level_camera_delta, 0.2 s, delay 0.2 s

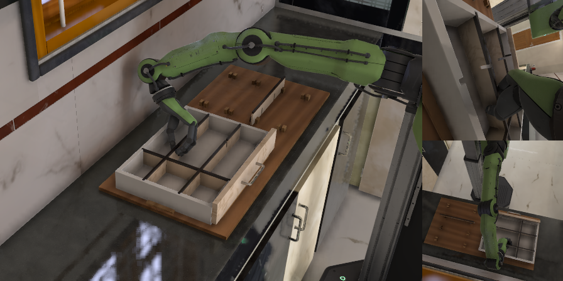R -37 973 1338, -15 82 -56, 98 6 -18, 3, tips 16 39 124, 18 58 126, 4 55 125, -13 51 121. Base. Camera 1017, 3 57 82, 100 -5 0

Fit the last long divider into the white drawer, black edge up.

R500502500500500500520t500490500i502510500m500511500r500514501 B500500500
